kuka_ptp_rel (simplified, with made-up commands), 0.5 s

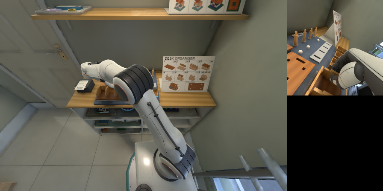R joints -41 34 80 -71 116 107, 571 244 75, 13 -11 -99, -12 -99 10, 5, tips 22 55 177, 34 81 178, 10 81 178, -14 61 79, -31 60 72. Torso joints 393. Base. Camera 18 149 655, 64 -8 -77, -12 -99 0

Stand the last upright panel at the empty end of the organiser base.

PTP_REL {A1 0.01, A2 -0.01, A3 0.07, A4 0.06, A5 -0.10, A6 0.08}
GRIP(13.0)
SET_thumb({thumb_x -0.3, thumb_y -5.3, thumb_z 0.1})
SET_index({index_x 0.0, index_y 4.8, index_z -0.1})
SET_middle({middle_x -0.1, middle_y 5.3, middle_z 0.3})
SET_ring({ring_x 0.3, ring_y -0.5, ring_z 1.2})
SET_little({little_x 0.2, little_y -1.0, little_z 1.5})
